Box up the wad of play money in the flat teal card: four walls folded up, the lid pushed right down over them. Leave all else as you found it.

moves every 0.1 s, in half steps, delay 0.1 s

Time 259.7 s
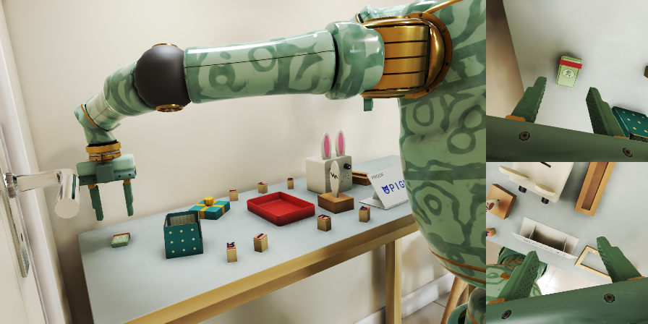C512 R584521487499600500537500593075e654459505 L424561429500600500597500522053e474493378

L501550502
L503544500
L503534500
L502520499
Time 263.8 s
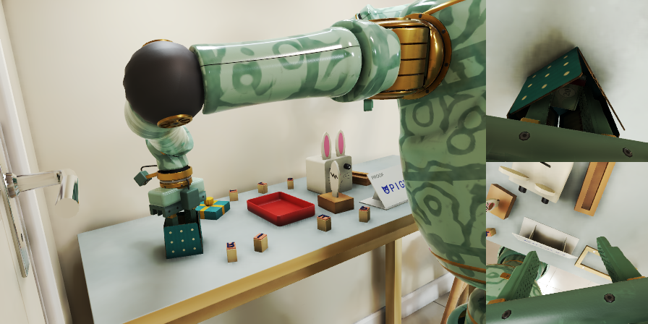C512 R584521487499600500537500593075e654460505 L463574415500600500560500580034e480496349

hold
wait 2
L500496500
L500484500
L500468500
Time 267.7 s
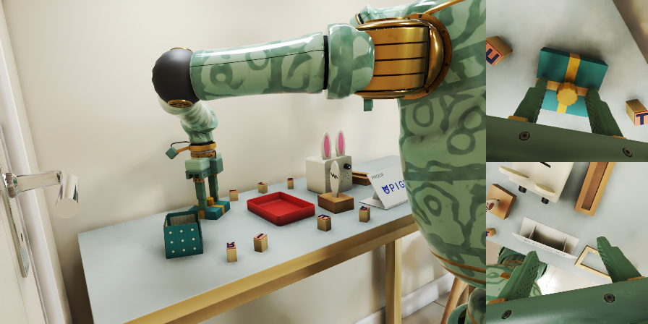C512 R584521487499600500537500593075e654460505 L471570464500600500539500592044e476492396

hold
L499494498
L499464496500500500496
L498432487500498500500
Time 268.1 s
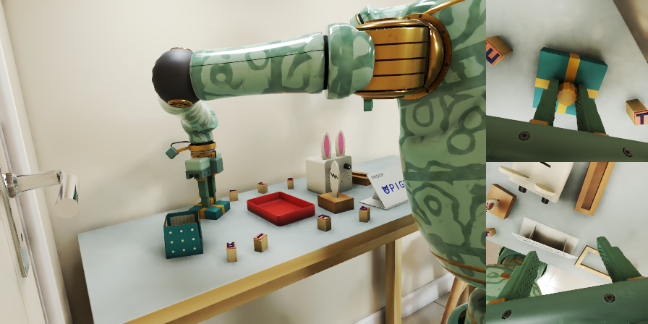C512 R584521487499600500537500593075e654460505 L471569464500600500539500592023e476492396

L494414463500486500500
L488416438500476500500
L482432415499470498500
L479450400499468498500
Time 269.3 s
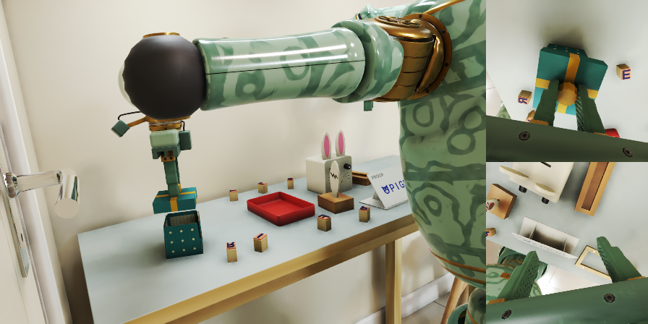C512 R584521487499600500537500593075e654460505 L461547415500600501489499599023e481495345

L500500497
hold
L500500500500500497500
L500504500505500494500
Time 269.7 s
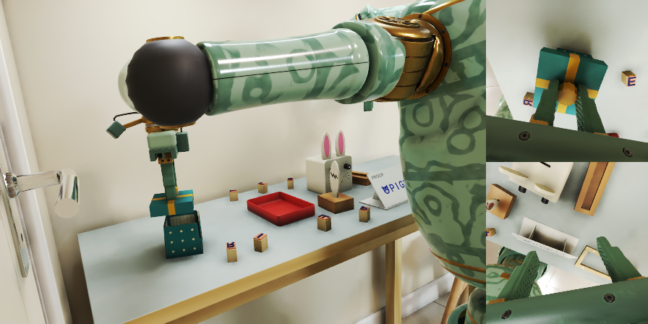C512 R584521487499600500537500593075e654460505 L460547413500600500486500599023e482496343

L500508500510500493500
L500510500511500492500
L500510500513500491500
L501510502511500492500
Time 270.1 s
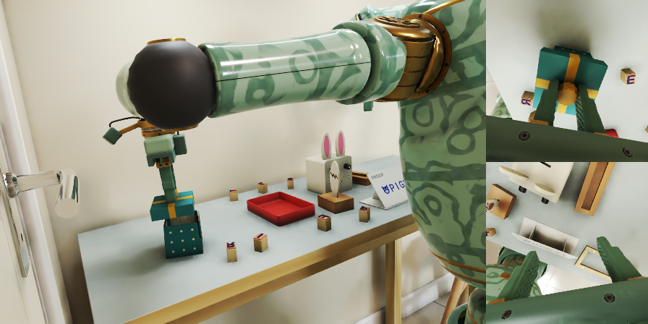C512 R584521487499600500537500593075e654460505 L460548413504600505486495599023e483496342

L501510502510500493500
L504508502
L505508504
L506508505
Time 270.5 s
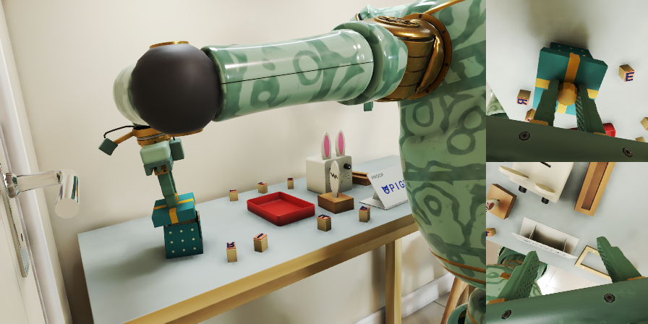C512 R584521487499600500537500593075e654460505 L460551413510599512486489598023e484497340

L507506507
L509504509502500499500
L507504510
L506506508500500500500
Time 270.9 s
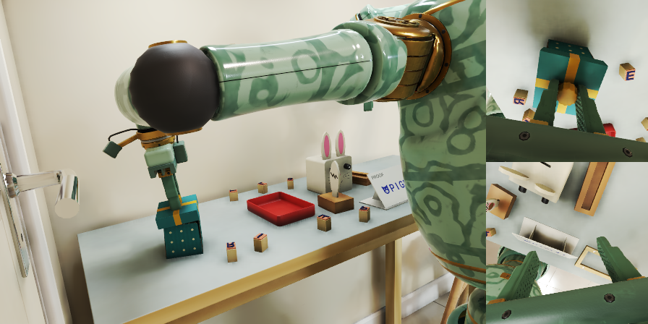C512 R584521487499600500537500593075e654460505 L462552415510599512486489598023e484497341

L505506507493500505500
L504506502489500508500
L504508502485500510500
L503508500486500512500
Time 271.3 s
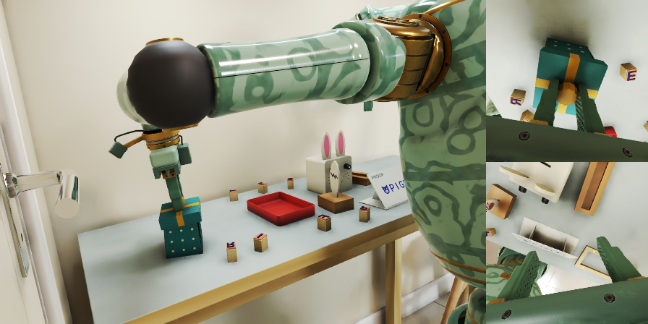C512 R584521487499600500537500593075e654460505 L463554416507599508486493599023e482496343

L501508502488500511500
L500508500
L498510497
L497510495500500500500
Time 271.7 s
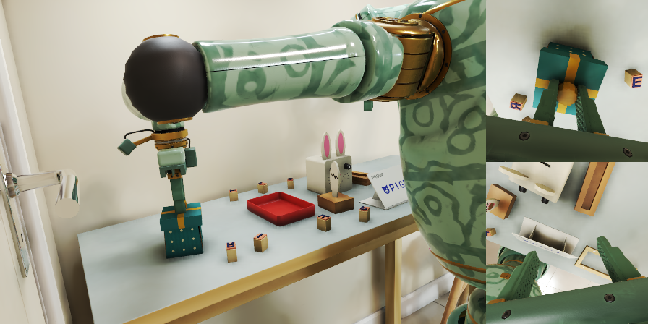C512 R584521487499600500537500593075e654460505 L463556416500600500486500599023e481495347

L498510497
L499510498
L502510499
L502508499
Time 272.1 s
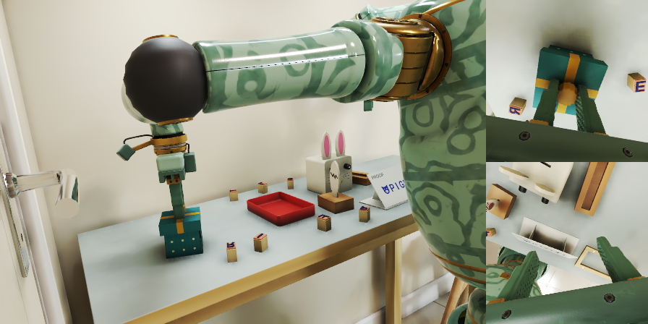C512 R584521487499600500537500593075e654460505 L462558416501600500486500599023e481495347

L502506499
L500500500
hold
hold
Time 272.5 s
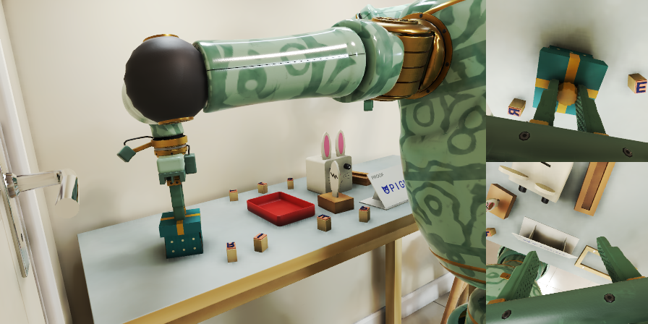C512 R584521487499600500537500593075e654460505 L462559416500600500486500599023e481495347

L502500499
hold
hold
L502500499500500500511
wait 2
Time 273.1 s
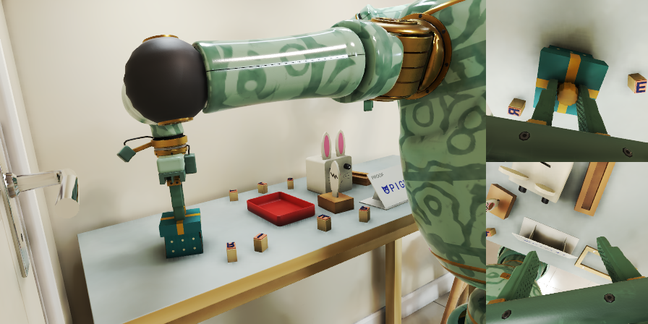C512 R584521487499600500537500593075e654460505 L462559416500600500486500599034e481495346

L502482499
L500454497
L503428493
L507414485
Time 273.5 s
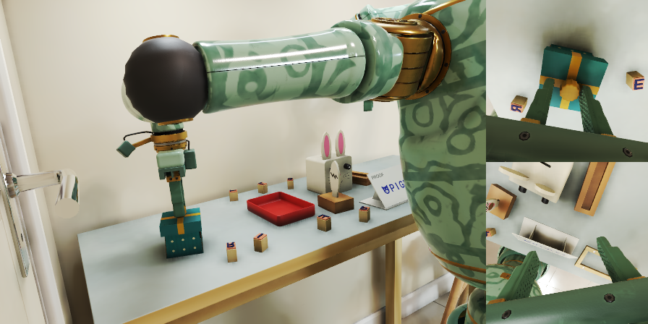C512 R584521487499600500537500593075e654460505 L462554416500600500486500599034e481495346

L510418483
L512432482
L507458485497500500500
L504482492
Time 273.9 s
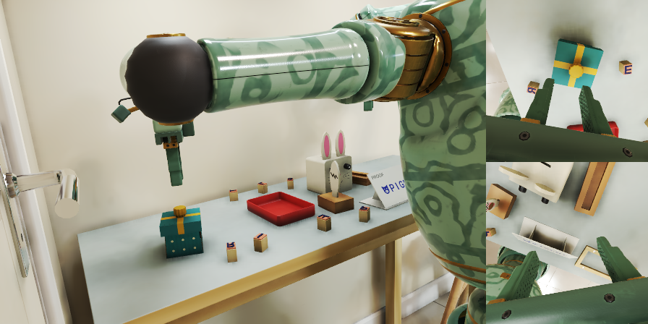C512 R584521487499600500537500593075e654460505 L464538413500600501486499599034e482495343

L502496499
hold
hold
hold
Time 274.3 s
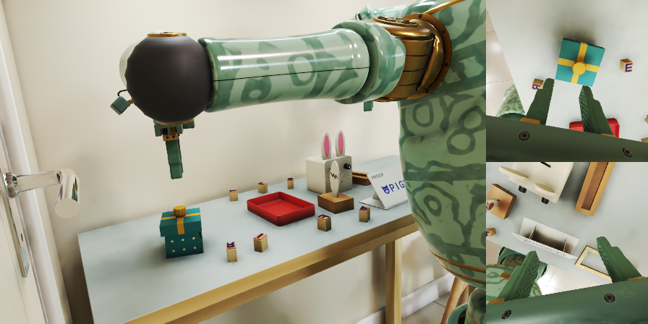C512 R584521487499600500537500593075e654460505 L465536412500600500486501599034e482494343

hold
hold
hold
hold
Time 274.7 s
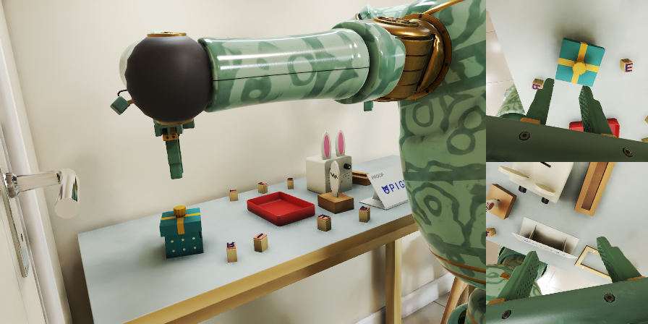C512 R584521487499600500537500593075e654460505 L465536412500600499486501599034e482494343

hold
hold
hold
hold
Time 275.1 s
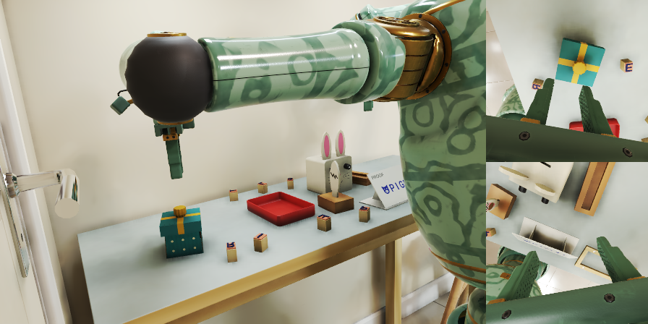C512 R584521487499600500537500593075e654460505 L465536412500600499486501599034e482494343

done
